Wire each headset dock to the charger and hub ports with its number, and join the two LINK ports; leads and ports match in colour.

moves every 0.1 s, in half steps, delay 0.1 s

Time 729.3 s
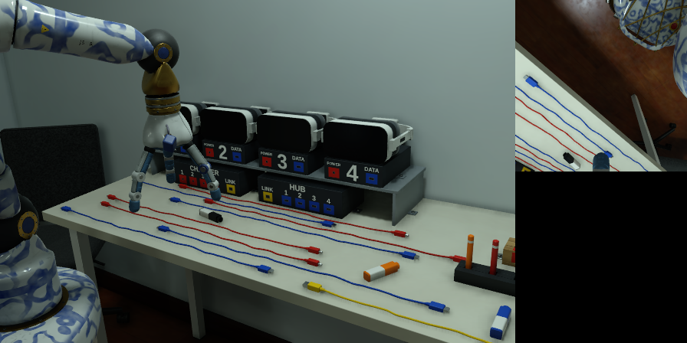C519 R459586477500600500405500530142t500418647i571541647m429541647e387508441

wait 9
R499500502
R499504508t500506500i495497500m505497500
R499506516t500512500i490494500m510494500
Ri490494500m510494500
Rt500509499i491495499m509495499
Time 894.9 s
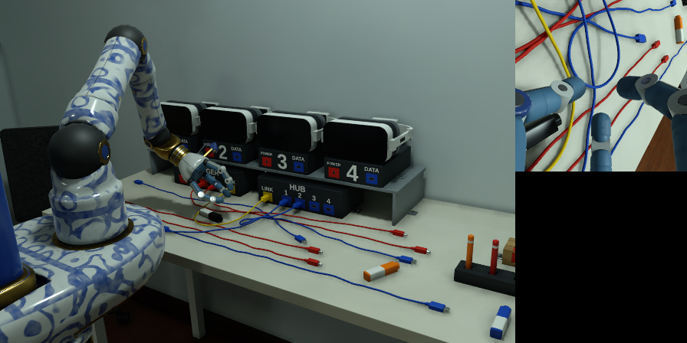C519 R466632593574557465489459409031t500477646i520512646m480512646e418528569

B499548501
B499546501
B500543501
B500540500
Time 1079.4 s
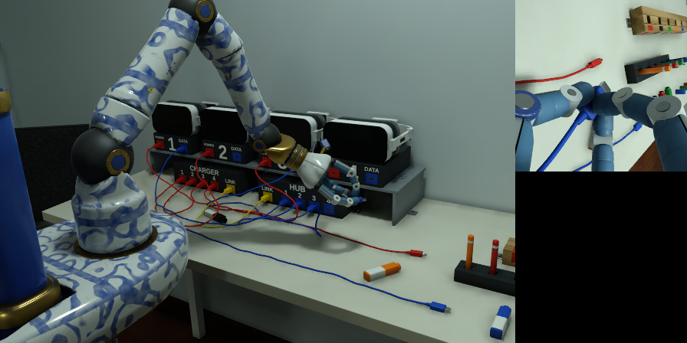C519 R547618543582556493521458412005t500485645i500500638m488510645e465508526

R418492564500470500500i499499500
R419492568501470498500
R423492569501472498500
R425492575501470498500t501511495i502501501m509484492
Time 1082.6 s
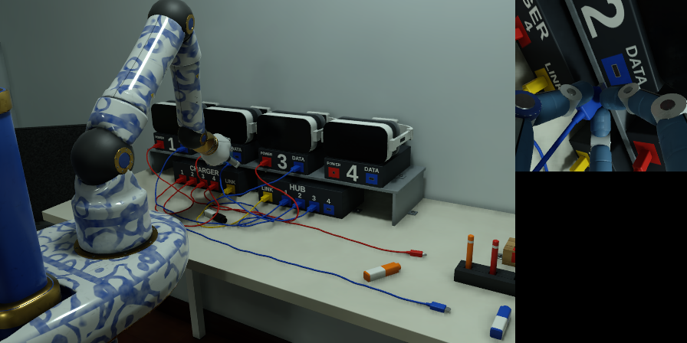C519 R472620629528554579592461495012t500484646i507504643m485508647e456514539

R503498505494500513500
hold
hold
hold
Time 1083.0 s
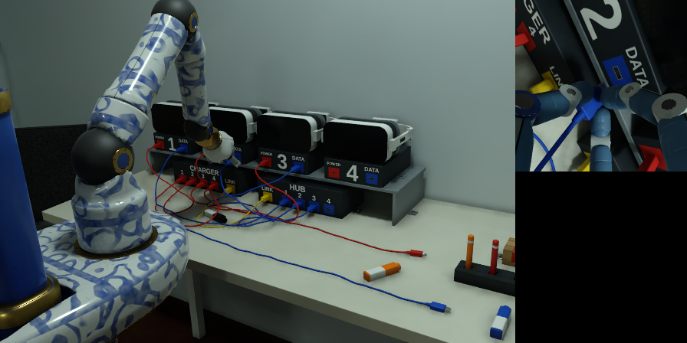C519 R473620630524559577594468496012t500484646i507504643m485508646e457513538

R500500506499498497500
R501498511499496497500
R502498513499494497500
R504498514497494495500
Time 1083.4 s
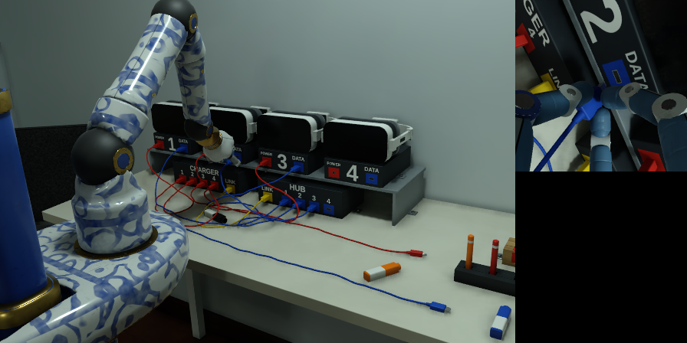C519 R473620631523559577594466498012t500484646i507504643m485508646e457514538

R502498513497496495500
R502498513499496496500
R506498508
R509498505
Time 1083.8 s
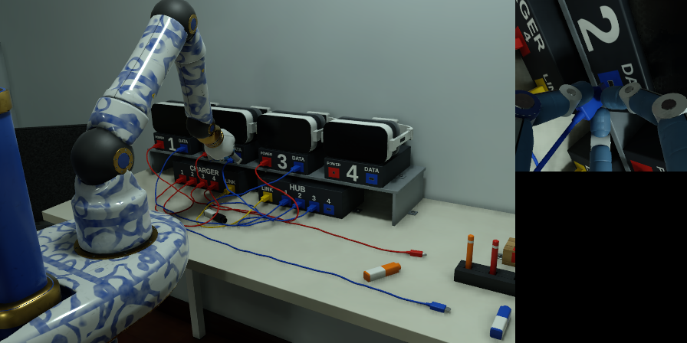C519 R473620634522559577593463502012t500484646i507504643m485508646e457515540

R510498503
R510500503
R510500503
R507498504500502500500
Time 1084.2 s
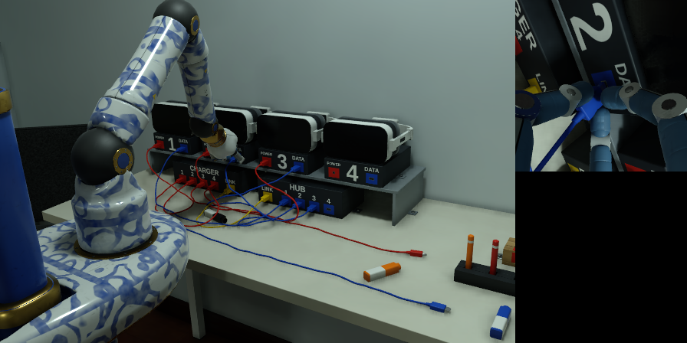C519 R475620635522560577593463502012t500484646i507504643m485508646e458515539

R504500506500512500500t501507497i498499498m508491495
R499504508500522500500t501509497i496498498m510491494
R497504510500528500500t501510496i495497497m512490493
R499504510500530500500t501512495i494496497m513489492
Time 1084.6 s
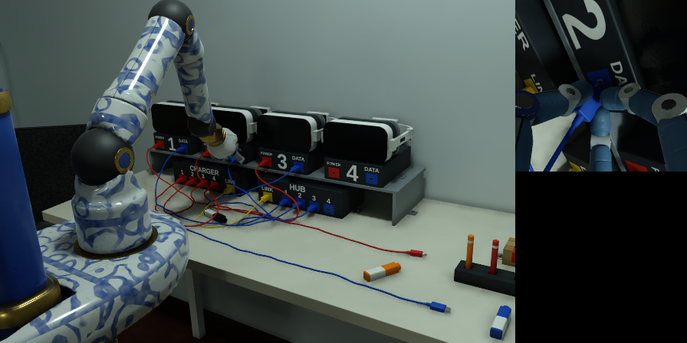C519 R475620636530560574593463492010t500484646i505503641m486508646e450515543

R500504513500532500500t501513494i494496496m514487491
R500504513501530498500t501514493m514486490
R501502511501518498500t501513493
Rt501513494
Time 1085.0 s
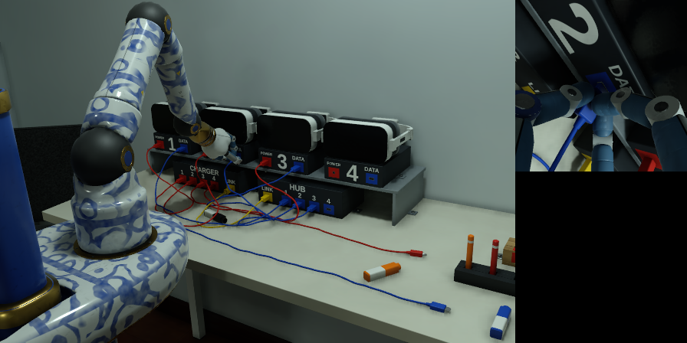C519 R474620636544560567589464474005t500485645i500500638m487509646e439516548

hold
hold
Rt501512494m513484490
Rt501514493i496498497m515482488
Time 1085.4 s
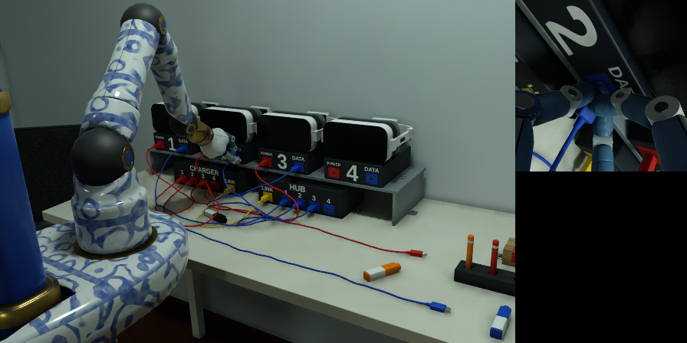C519 R474620637545560566589463473005t500485645i500500638m487509646e439517548

R506504508t501516492i493496495m518481486
Rt501517491m519480485
R507504511t501517491
R508504513t501517491i495497496
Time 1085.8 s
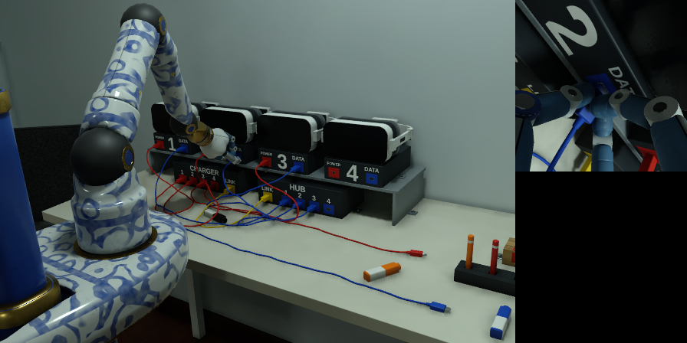C519 R474621637545560566589463473006t500485645i498499637m487509645e439517548

hold
Rt501517491i497499499m519480485
hold
hold
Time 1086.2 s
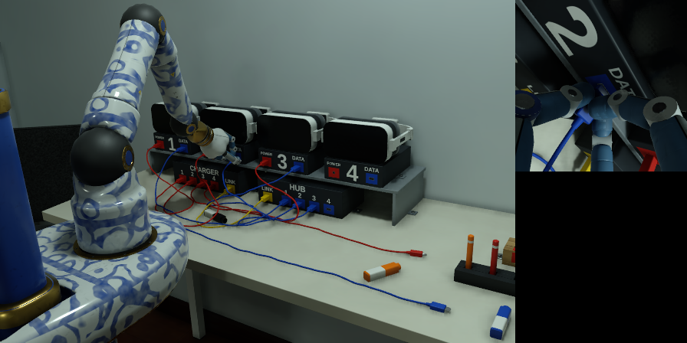C519 R474621637545560566589463473006t500485645i498498636m487508645e438517548

R504502506
R501502503t500513493i498499499m516487489
Rt500505498i499500499m505494497
Rt500499500i500500499m499500500
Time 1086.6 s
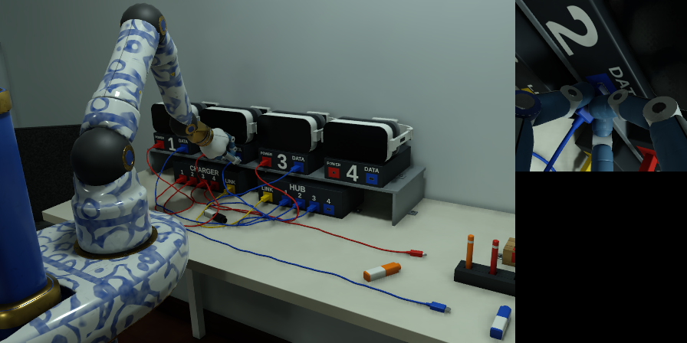C519 R474621637545560566589463473006t500485645i498499637m487509646e438517548

Ri501500500
Rt500498500i502501500m498500500
Rt500498500i503502501m498500500
Rt500497500i504502502m497501500
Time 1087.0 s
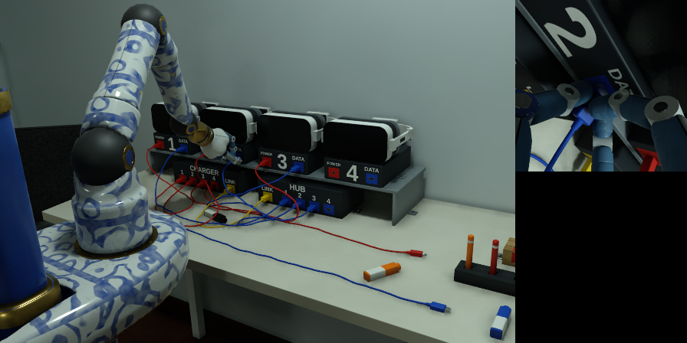C519 R475621637545560566589463473009t500482645i499499636m485510646e439517548

R500502500t500497500
Rt500499500i503502501
Rt500501500
Rm500499500
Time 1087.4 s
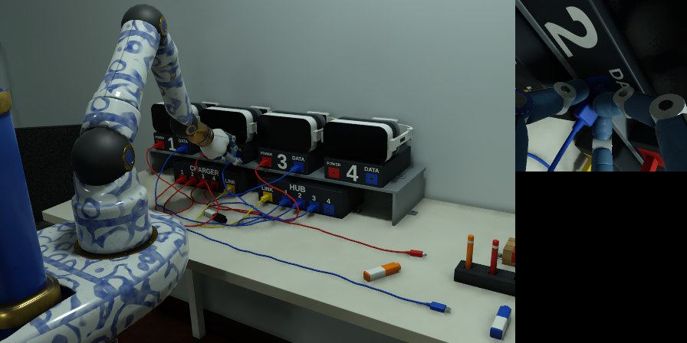C519 R475621637545560566589463473013t500480645i502501637m483511646e439517548

R499500497i504502502
R496498492t500499500i508504504m499500500
R492498487501500498500t500497500i511506506
R487498481499500496500t500498501
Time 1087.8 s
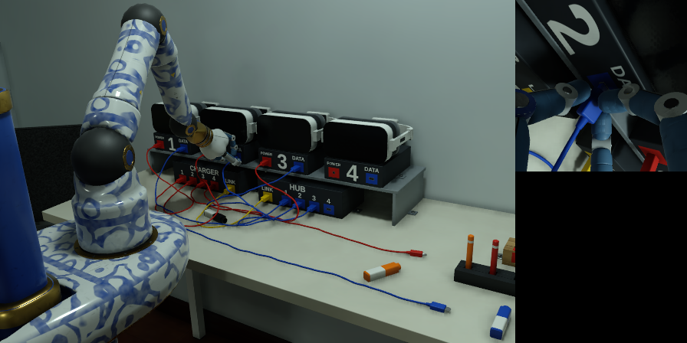C519 R474621635545559567589463472018t500480645i509505641m482511646e438516548

R485498480499500496500t500498501i507505505
R484498478501500496500i505503503m499500500
R486498479501500496500i504503502
R487498481499500496500t500499500i504502501
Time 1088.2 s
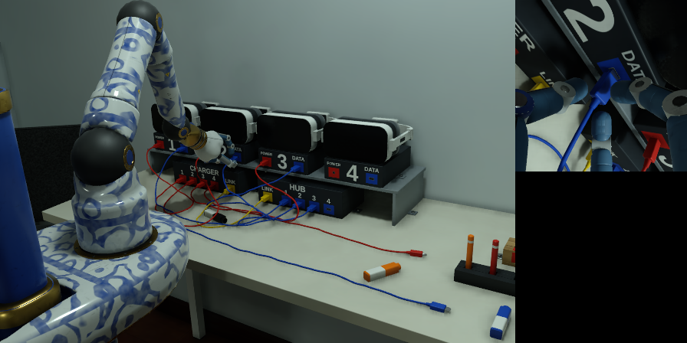C519 R470620631547557567588460472026t500479646i516509645m481511646e436514546

R491500489i503502501
Ri502501501
hold
hold
R504502501t500502500i499499500m501499500
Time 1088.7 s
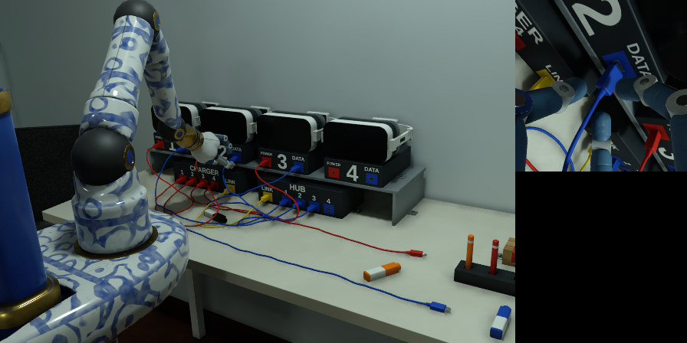C519 R469620630548557567587459473029t500478646i519511646m481511646e435514546

R509508505i498499499m502499499
R511510506t500505498i493496497m507496497
R510508508t500500501i500500501m500500501
R507504504t500503499i497498499m503498499
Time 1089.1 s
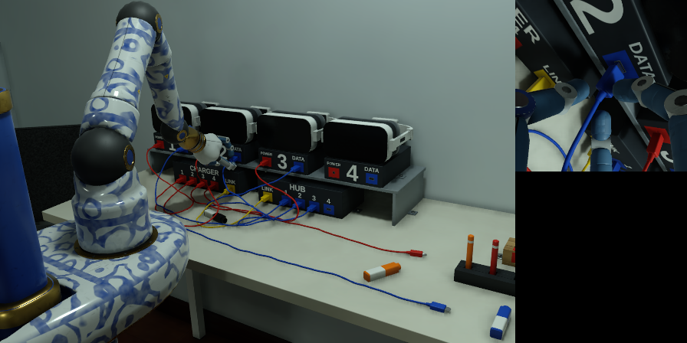C519 R471622631548557567587459473020t500481645i515509645m485509645e437516547

Rt500499501i502501502m498501502
Rt500502499i497499499m502499499
Rt500505498i493496497m507496497
Rt500504501i497499501m503499501
Ri499499501
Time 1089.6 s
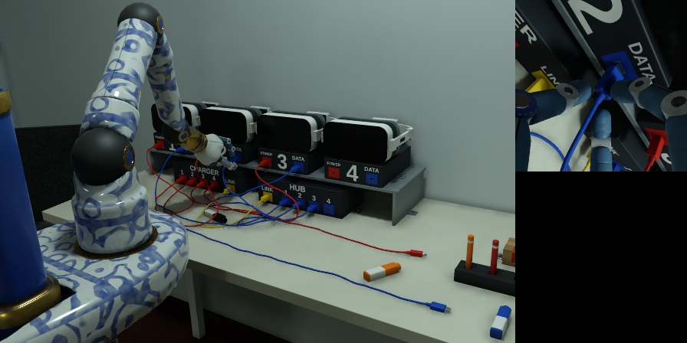C519 R472622631548557567587459473015t500484645i513507644m487507644e437516548

Rt500501501i500500502m500500502
Rt500504500i497498501m503498501
Rt500505500m504497500
Ri496498500m504497500
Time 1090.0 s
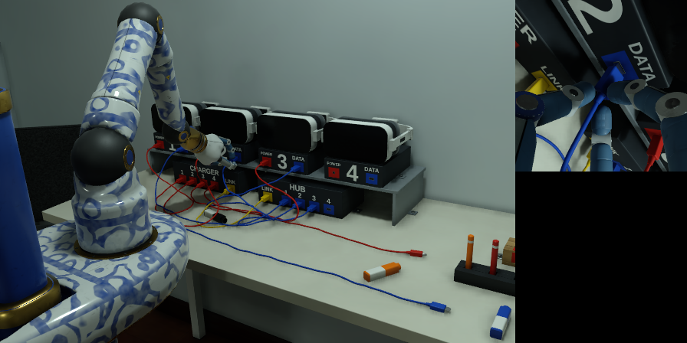C519 R472622631548557567587459473011t500487646i512507647m488507647e437516548

Rt500505500i500499500m505497500
Rt500501499i498499499m501500499
Rt500506497i493495496m507496496
Rt500510495i487492493m512493493
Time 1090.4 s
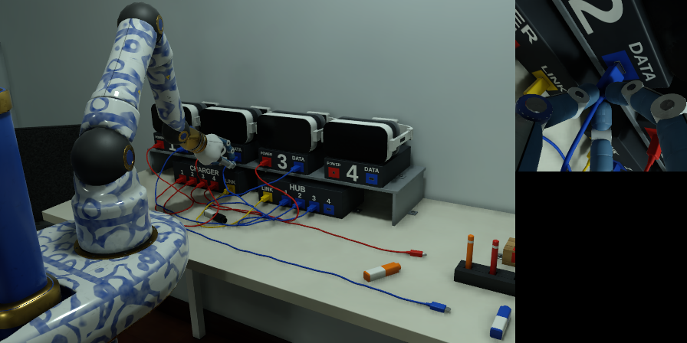C519 R472622631548557567587459473007t500489647i511506647m491506647e437516548

Ri488493494m511493494
hold
R503502503t500510495i487493493m512493493
R504502506t500511495i486492492m513492492
R504498508t500509495i488493493m512493493
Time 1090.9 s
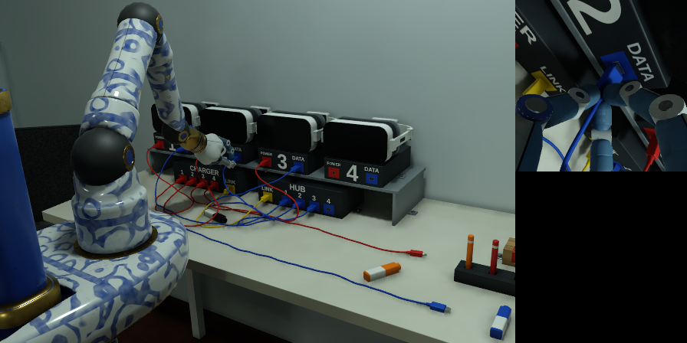C519 R472622631548557567587459473005t500490647i509505646m491505647e437516548

R505494510t500506497i492495496m508495496
R506492513t500507497m509495495
R508492513t500508496i492495495m510494494
R508494515t500509496i491494495m511494494
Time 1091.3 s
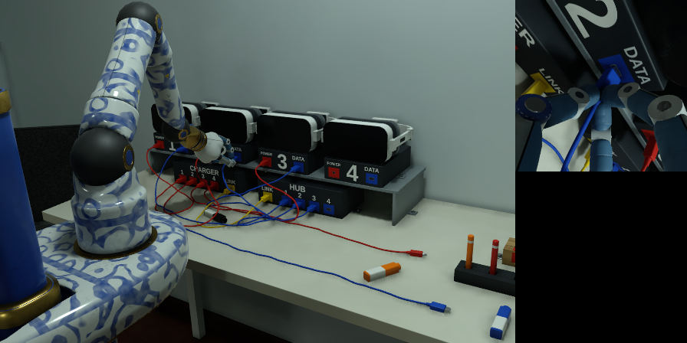C519 R471621632548558566587459473004t500490647i507505646m491505647e436515547

R510496516t500510495i490494494m512493493
Rt500511495i489494494m514493492
R510498514t500512494i489493493m515492491
hold
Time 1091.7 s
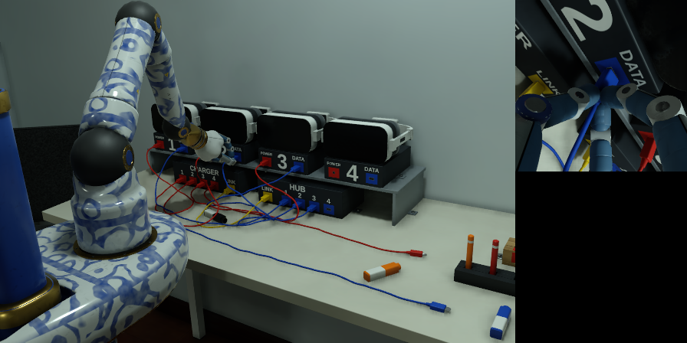C519 R472620632548558566587459473003t500490647i506504645m491505647e436515547

hold
hold
R509500511
R510498514
R509498511
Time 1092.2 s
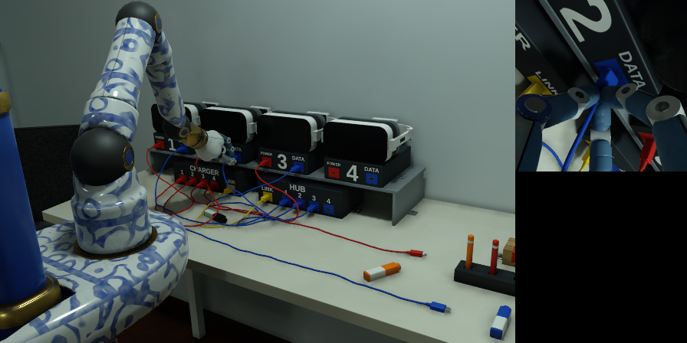C519 R472620632548558566587459473003t500490647i506504645m490505647e436515547

R506498508
R503500505
R500500500i489494493
R500498500t500507496i494496496m510495494
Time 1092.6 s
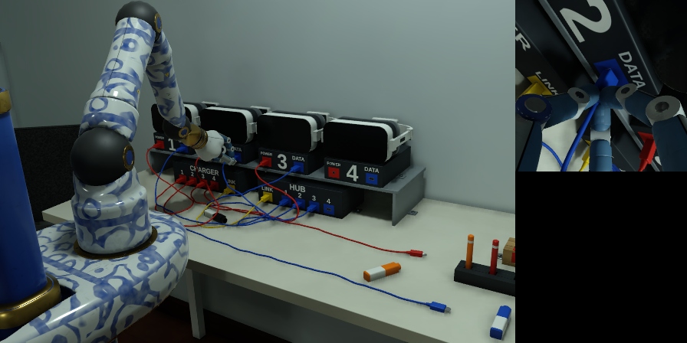C519 R472620632548557566587459473003t500490647i506504645m491505647e436515547

Rt500499498i502501499m501500497
Rt500493500i509505502m494503500
R500500500t500493500i510506502m493504500
Rt500493501i509505502m493504501
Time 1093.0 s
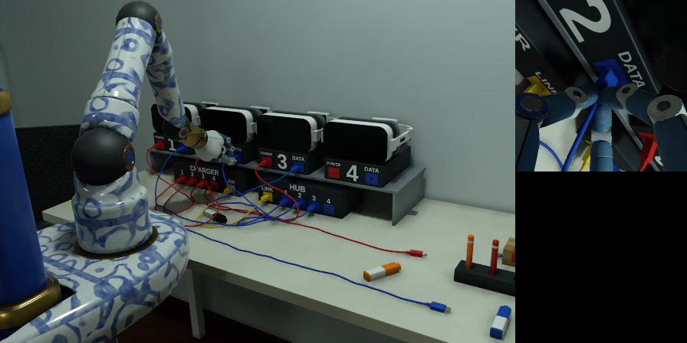C519 R472620632548557567587459473009t500486646i509506645m489506646e436515547

Rt500497501i504502501m497502501
hold
Rt500499500i501501500m499501500
R497496497
R492494491
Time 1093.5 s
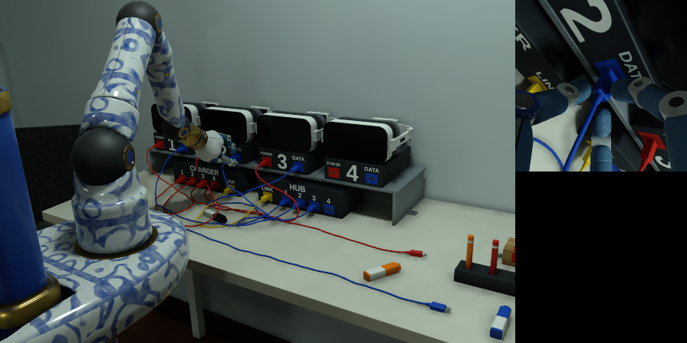C519 R472620632548557567587459473021t500481647i516509647m484509647e436515547

R491494489
R490492484t500498500i503501500m498501500
R479484468t500494500i506503500m494503500
R464478448
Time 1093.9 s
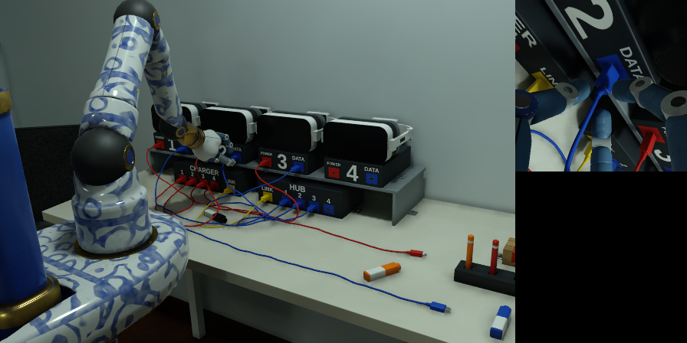C519 R470618629548557567587459473024t500480647i517510647m483510646e435512544

R460474434500506500500m496502500
R470474429500516500500
R511486434498520499500
R553496440498520499500
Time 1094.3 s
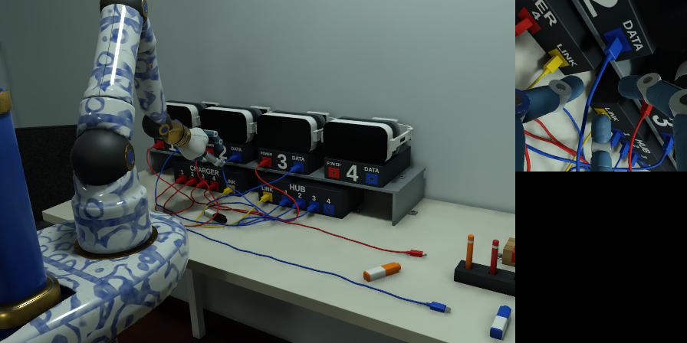C519 R463613615552557564585459467035t500475647i522513647m478513646e430504537

R579502439500522500500
R581502440500522500500
R579502439500522500500
R581502440500522500500
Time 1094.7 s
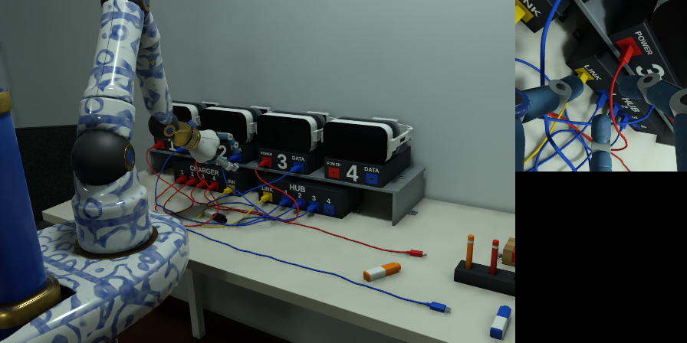C519 R479613602561557555579459454035t500475647i522513647m478513647e436503534

R579502439498520499500
R579500439498520499500
R579500439500522500500
R577502439500522500500
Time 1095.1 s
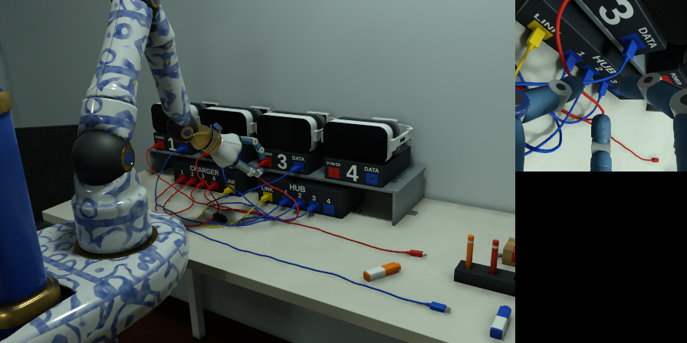C519 R497614588569557544571459442035t500475647i522513647m478513647e442502531

R577502437500522500500
R575500436501520498500
R575500432501520498500
R572502429500522500500
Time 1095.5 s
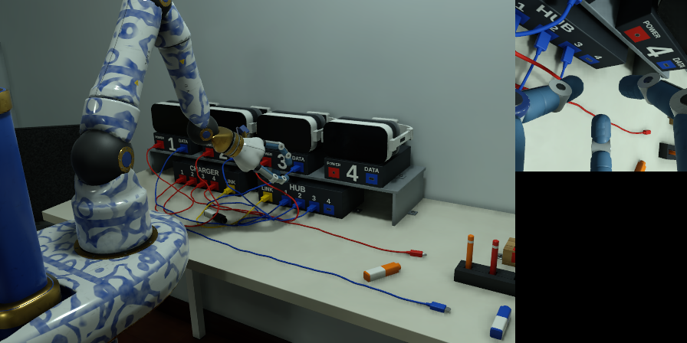C519 R514614574575557533561459432035t500475647i522513647m478513647e449502529

R568502426500522500500
R565500424498520499500
R565500418498520499500
R561502417500520500500
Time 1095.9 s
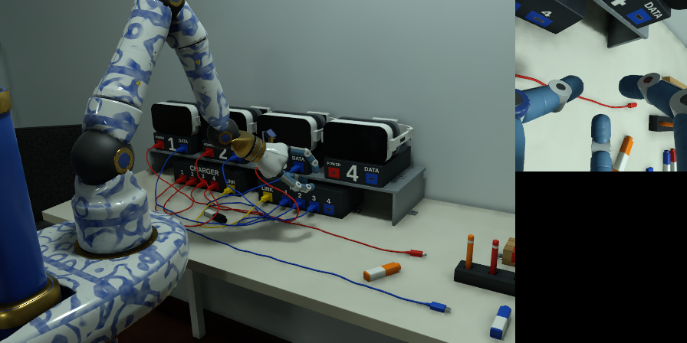C519 R530614557579557521550459424035t500475647i522513647m478513647e455503525

R558502412500520500500
R554500410500520500500
R551500407500520500500
R549502409500520500500
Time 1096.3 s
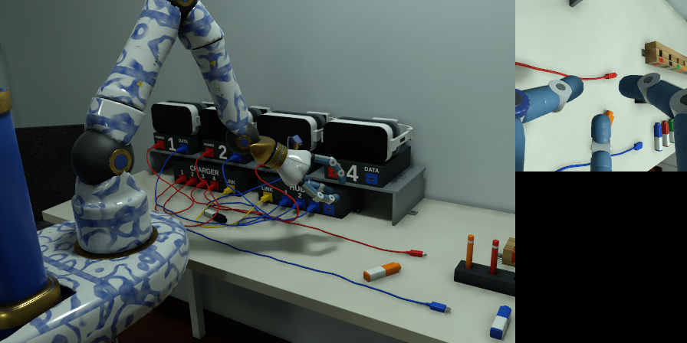C519 R542614537582557509538459417035t500475647i522513647m478513647e462503520

R547502406500520500500
R547502408500520500500
R545506407500520500500
R543512407500520500500
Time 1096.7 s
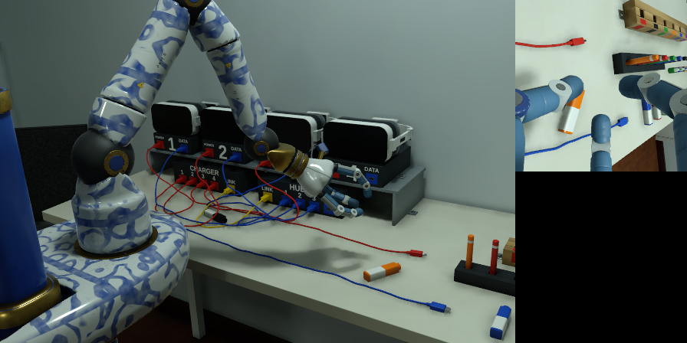C519 R553615516582557497525459412035t500475647i522513647m478513647e470505515

R540524408498520499500
R535536411498518499500
R527550416500518500500
R520562420501520498500e560556496
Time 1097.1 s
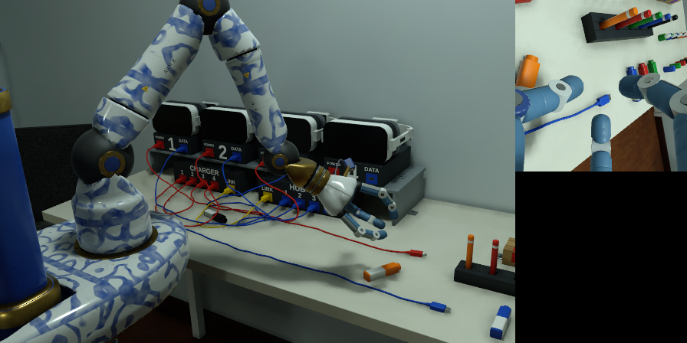C519 R562622496581557485512459410035t500475647i522513647m478513647e481512511

R515572427501520498500e560566503
R514572437500518500500
R508546463
R499514489
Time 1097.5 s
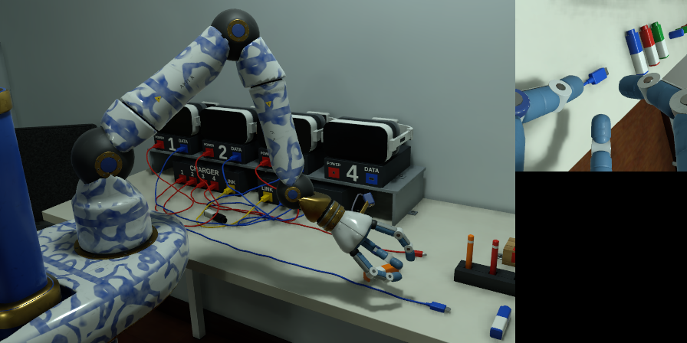C519 R565636481578557474500459409035t500475647i522513647m478513647e492524511

hold
R499500502500502500500
hold
hold
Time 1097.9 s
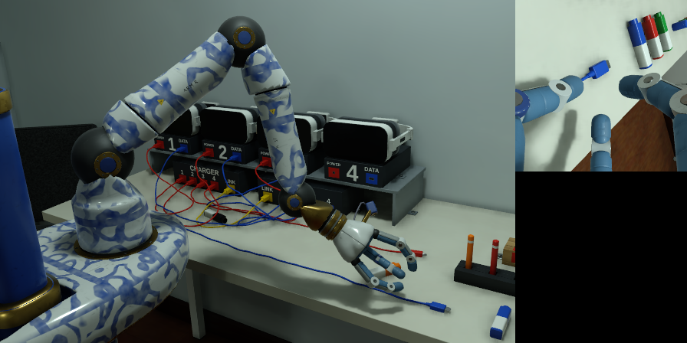C519 R565637480578557474499459409035t500475647i522513647m478513647e492525511

R510524489500502500500
R518544478500506500500
R514534483
hold
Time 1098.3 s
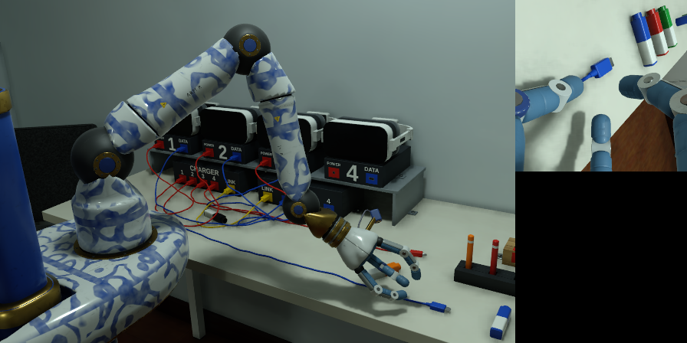C519 R567643477577557472497459409035t500475647i522513647m478513647e496531511

hold
hold
R523500493497508501500
R547500486497514503500
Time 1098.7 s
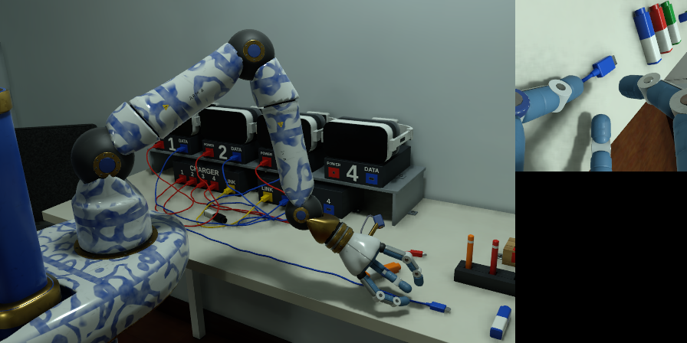C519 R568643477577557471496459409035t500475647i522513647m478513647e496532512

R553504486497516503500
R549506484497514501500
R535512490500508500500
R521516492
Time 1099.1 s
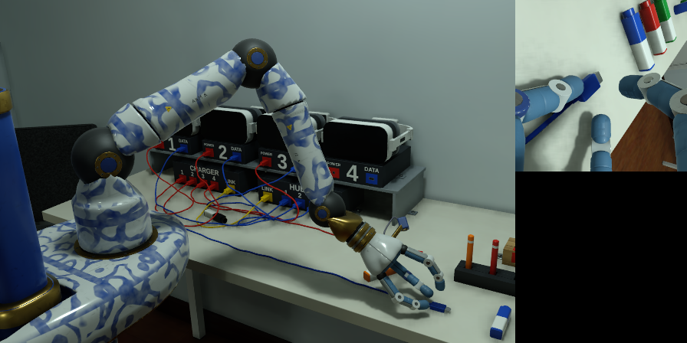C519 R579645474573557462487457411035t500475647i522513647m478513647e498538515

R510510495
hold
hold
R500500500
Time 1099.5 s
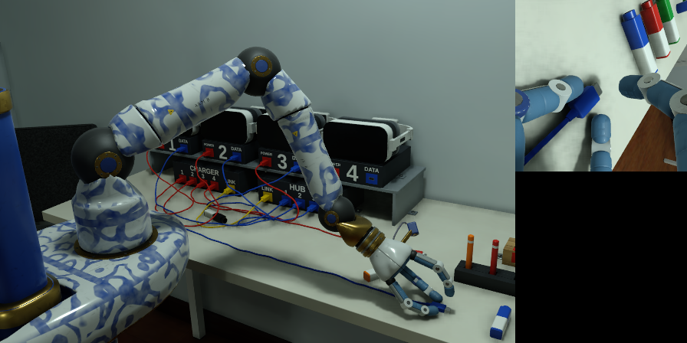C519 R581647473572557462486458410035t500475647i522513647m478513647e499540514

hold
R500502500
R500506500
R500508500
R500500500
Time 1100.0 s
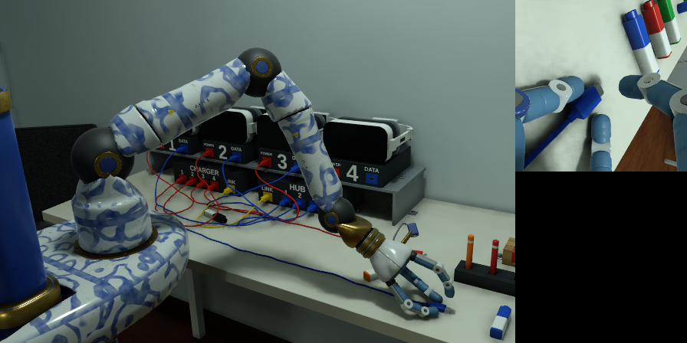C519 R581647473573557462486458410034t500476646i522513647m478513647e499540514

hold
Rt500498500
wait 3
Ri499500500
R500504500t500505501i495497500m505497500
R500508500t500511500i490494500m510494500
R498510499t500511501i490494500m510494500
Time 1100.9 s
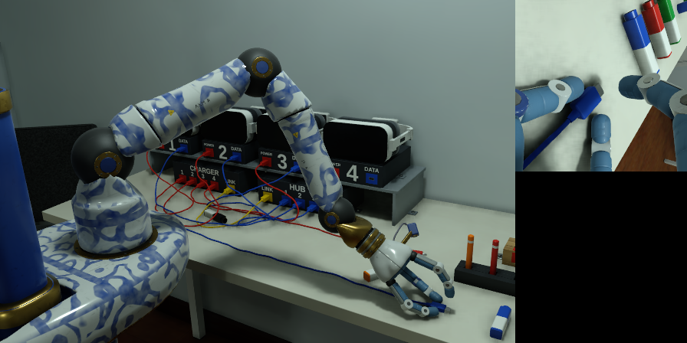C519 R581647473573557462486458410030t500478646i520512647m480512647e499541514

R498508499t500501500i497498499m503499499
R499506497t500502498i495497496m506496496
R501508498t500505496i491495494m511492493
Rt500508496i489494493m513490492
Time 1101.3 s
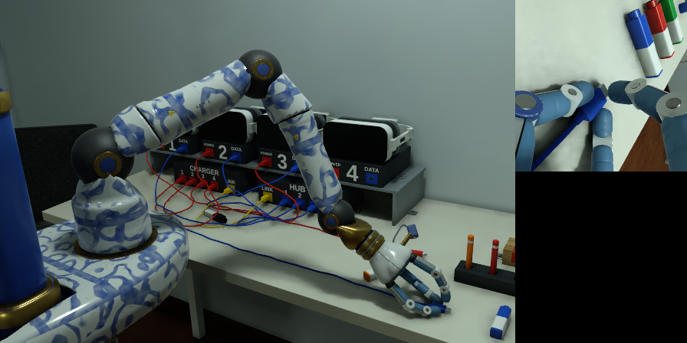C519 R581648473573557462486458410016t500485645i512507645m485510646e500541514

R498504499t500507497i492496496m511490493
R497498497i496497498m510489494
R499492497i499499500m508488494
R500482500t500506498i501501502m506489496
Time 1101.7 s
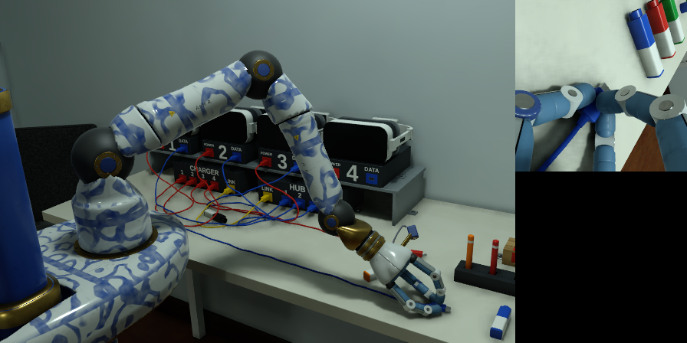C519 R580648473573557462486458410007t500485645i503502640m489511645e499541514

R500478500t500503499i505503503m501491498
R500486500t500503499i506504504m499492499
hold
Rm502494498
